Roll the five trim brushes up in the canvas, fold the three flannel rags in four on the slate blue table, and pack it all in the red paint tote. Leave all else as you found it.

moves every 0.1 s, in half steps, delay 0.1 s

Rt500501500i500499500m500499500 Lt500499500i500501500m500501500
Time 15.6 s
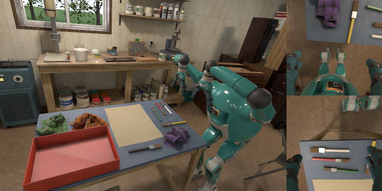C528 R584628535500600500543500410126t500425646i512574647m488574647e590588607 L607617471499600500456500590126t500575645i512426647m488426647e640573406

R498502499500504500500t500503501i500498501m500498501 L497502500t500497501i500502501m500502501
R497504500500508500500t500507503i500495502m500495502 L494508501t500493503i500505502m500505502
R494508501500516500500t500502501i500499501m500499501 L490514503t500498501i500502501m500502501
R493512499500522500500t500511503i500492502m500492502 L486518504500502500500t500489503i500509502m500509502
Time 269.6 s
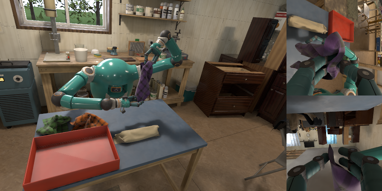C528 R510634484590504544456500590013t500485646i512515647m488515647e383634465 L514571498454571446431434471000t500509646i512496648m488496647e578580569

Rt500506500i500495500m500495500
Rt500506500i500494500m500495500
Rt500506500i500494500m500494500
Rt500506500i500494500m500494500
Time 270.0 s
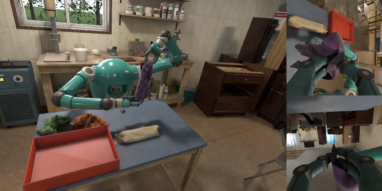C528 R510634484590504544456500590001t500491646i512509647m488510647e383634465 L514571498454571446431434471000t500509646i512496648m488496647e578580569

Rt500506500i500494500m500494500
Rt500506499i500493499m500493499
Rt500504499i500495499m500494499
Rt500513493i500490495m500490495
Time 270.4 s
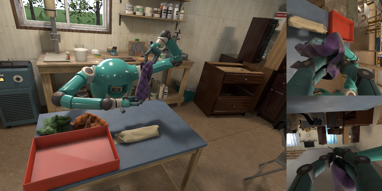C528 R510634484590504544456500590000t500493647i512506648m488507648e383634465 L514571498454571446431434471000t500509646i512496648m488496647e578580569

Rt500521489i500484492m500484492
Rt500526485i500481489m500480489
Ri500481490
Rt500524486i500482491
hold
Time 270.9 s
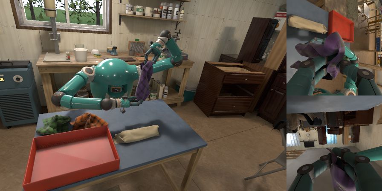C528 R510634484590504544456500590000t500495646i512503647m488506648e383634465 L514571498454571446431434471000t500509646i512496648m488496647e578580569

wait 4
R494494498495502503500 L504504501502498504500
R488486496491502508500 L508510503507494508500
R482478496486502514500e484438498 L513516506510490513500
R478474495482502519500e479428501 L518520506515488517500
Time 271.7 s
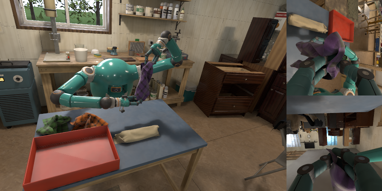C528 R509633483590508543457502590000t500495646i512503647m488506648e382630465 L515572498453571447433432469000t500509646i512496648m488496647e579581570

R477472494480504522500e479426504 L519522508516488518500
R475472496480504522500e482430506 L518522506515488517500
R474472495480504522500e483430509 L519524505515486517500
R475468493478504521500e484428513 L521522506516486518500
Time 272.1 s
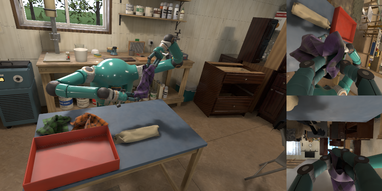C528 R504628482589527538459508591000t500495646i512503647m488506648e378615465 L519577500449570450446429456000t500509646i512496648m488496647e582584574

R477470494480504522500 L519524508516488518500
R475470496481504521500 L519524508515488517500
R477470497481504521500 L521528506515486517500
R480468497480504522500 L519528505516486518500
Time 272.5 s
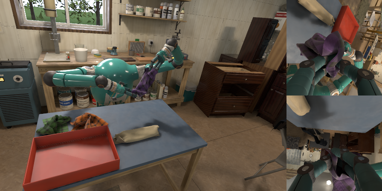C528 R498622481584546530459516590000t500495646i512502646m488506648e375601468 L523582501444568452461428443000t500509646i512496648m488496647e584588580

R482468496480504522500 L516530505516488518500
R484466498480504522500 L515532504515488517500
R486468499481504521500 L512530504515488517500
R489468501481504521500e518452512 L510530503515488517500
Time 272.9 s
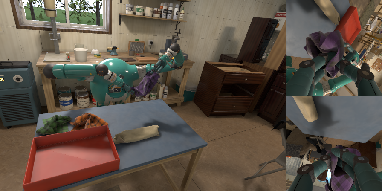C528 R494615480576562519459523588000t500495646i512501646m488506648e376591471 L526588502440566455476431432000t500509646i512496648m488496647e586591585

R493470502481508521500 L509528502518488516500
R495470503483510522500 L506528502518488516500
R496472502483512522500 L504528501518488516500
R498472503483512522500 L503526500518488516500
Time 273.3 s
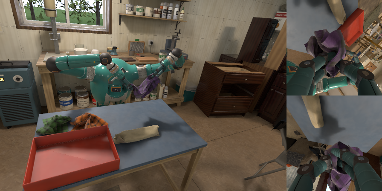C528 R492608480564576504460529587000t500495646i512501646m488506648e382579474 L528595503435563457494439421000t500509646i512496648m488496647e587593590

R499472504483510522500 L501528498519488515500
R499472504483510522500 L501530498519488515500
R501470506483512522500e547470509 L501534498518488516500
R502470507484512520500e553478507 L500536500518490516500
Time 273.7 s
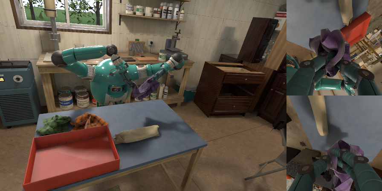C528 R491603480553584491462534586000t500495646i512501646m488506648e388572476 L528601503432561459506449414000t500509646i512496648m488496647e587594592

R505470507484510520500e556480506 L500536497518490516500
R503468505481510521500e558478510 L500536497518488516500
R503468505483512522500e558478513 L501536498516488515500
R505470507483512522500 L500536500516488515500
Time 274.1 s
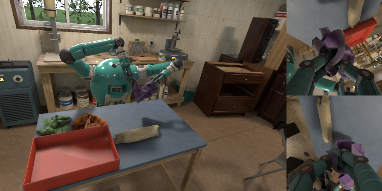C528 R491597480538589475463539584000t500496646i512500645m488506648e400567478 L528608502428557461519462409000t500509646i512496648m488496647e587596594

R505470507483510522500 L500536500518488516500
R502470507483510522500 L498536499518488516500
R502470507484512520500 L498536499519488515500
R503470505482512519500 L500536500519490515500
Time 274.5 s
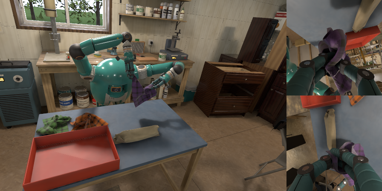C528 R492589482519590460463544582000t500496646i512500645m488506648e414559486 L528617502424552461533479408000t500508646i512496648m488496647e588598596

R503470505481510521500 L501538498518488516500
R505472507484510520500 L501536498516488515500
R503476505486510517500 L500528500513490513500
R502484501490506513500 L500520500511494509500
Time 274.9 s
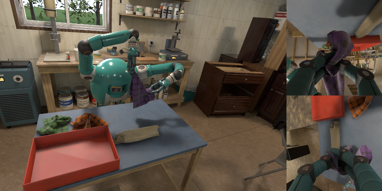C528 R492583482502586448463549579000t500496646i512500645m488506648e423554493 L528624502421548461542495409000t500508646i512496648m488496647e588600597

R500492500494502508500m500480490 L498510499
L498504499502500501500
hold
hold
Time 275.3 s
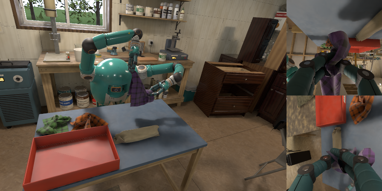C528 R492581482497583445462550578000t500496646i512500645m488506648e425554495 L528626501420547462543500410000t500508646i512496648m488496647e588600596

hold
hold
hold
hold
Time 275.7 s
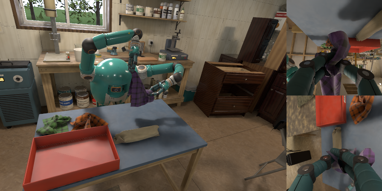C528 R492581482497583445462550578000t500496646i512500645m488506648e425554495 L528626501420547462543500410000t500508646i512496648m488496647e588600596

hold
hold
hold
hold
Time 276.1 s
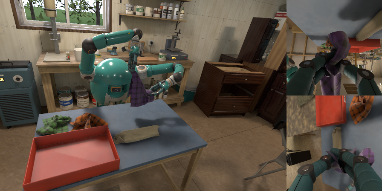C528 R492581482498583445462550578000t500496646i512500645m488506648e425554495 L528626501420547462543500410000t500508646i512496648m488496647e588600596

hold
hold
hold
hold
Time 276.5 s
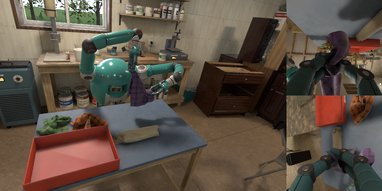C528 R492581482498583445462550578000t500496646i512500645m488506648e425554495 L528626501420547462543500410000t500508646i512496648m488496647e588600596

hold
hold
Lt500481490i500516492m500512494
Lt500495495i500502496m500500497
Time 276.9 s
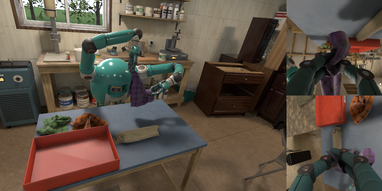C528 R492581482498583445462550578000t500496646i512500645m488506648e425554495 L528626501420547462543500410000t500508646i512496648m488496647e588600596

Lt500514499i500483499m500482500
Lt500523500i500479499m500475500
Lt500525501i500475500m500476501
Lt500513500i500484500m500486500
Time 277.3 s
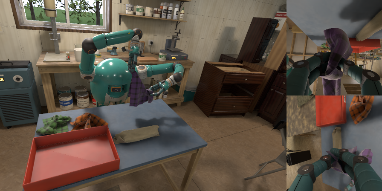C528 R492581482498583445462550578000t500496646i512500645m488506648e425554495 L528626501420547462543500410019t500519645i512484647m488483646e588600596

Lt500504500i500492500m500495500
Li500498500
hold
hold
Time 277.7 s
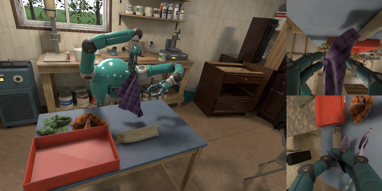C528 R492581482498583445462550578000t500496646i512500645m488506648e425554495 L528626501420547462543500410045t500532645i512470647m488470646e588600596

hold
hold
L506500505t500501500i500499500m500499500
L514500508t500504500i500496500m500496500
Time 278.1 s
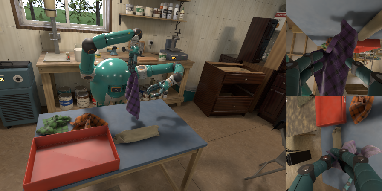C528 R492581482498583445462550578000t500496646i512500645m488506648e425554495 L528626502420547462543500410045t500532645i512470647m488470646e588600597

L523500513
L528500517t500504500i500496500m500496500
L529500518t500503500i500496500m500496500
L528500517t500504500i500496500m500496500
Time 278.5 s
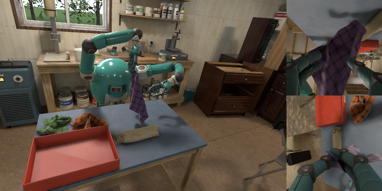C528 R492581482498583445462550578000t500496646i512500645m488506648e425554495 L532626504420547462543500410052t500535645i512466647m488466646e588599600

L524500514
L517500511
hold
hold
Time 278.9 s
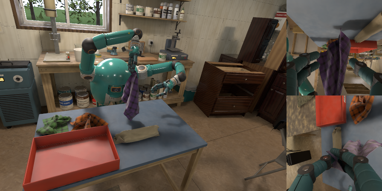C528 R492581482498583445462550578000t500496646i512500645m488506648e425554495 L537626507420547461543500410059t500539645i512463647m488463646e587599604

hold
hold
R503500500502506494500 L500500500
R503500500503512490500 L500502500500498500500
